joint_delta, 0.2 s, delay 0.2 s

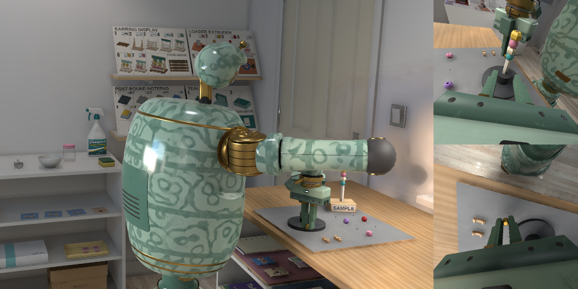R joints 104 48 -106 135 112 -94 98, 344 -172 46, 0 0 -100, -31 95 0, 13. L joints 80 17 -87 68 -60 89 -119, 436 -57 83, -60 -72 -35, -78 63 1, 34. Torso joints 309. Base. Camera -724 -1394 590, 51 84 -19, 86 -51 3

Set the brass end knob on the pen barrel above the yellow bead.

R562468548472619458371496 B500500500
